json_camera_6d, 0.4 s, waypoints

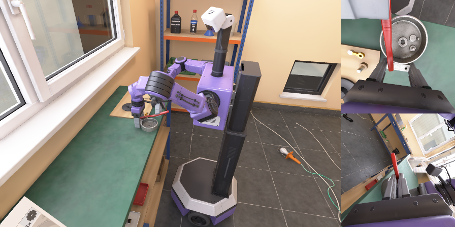R -72 0 1125, 0 70 -71, -33 -67 -66, 8. L -181 50 1131, -2 83 56, -17 55 -82, 57. Base. Camera 1528, 2 -82 -57
{"right": {"position": [-0.072, 0.000, 1.125], "rotation": [0.943, -0.235, -0.236, -0.333, -0.669, -0.664], "gripper": 0.008}, "left": {"position": [-0.181, 0.050, 1.131], "rotation": [0.985, 0.117, -0.130, -0.174, 0.553, -0.815], "gripper": 0.057}, "base": [0.000, 0.000, 0.000]}

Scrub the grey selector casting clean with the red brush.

{"right": {"position": [-0.079, 0.003, 1.125], "rotation": [0.937, -0.251, -0.241, -0.348, -0.662, -0.664], "gripper": 0.000}, "left": {"position": [-0.182, 0.051, 1.132], "rotation": [0.985, 0.117, -0.129, -0.172, 0.559, -0.811], "gripper": 0.047}, "base": [0.000, 0.000, -0.001]}
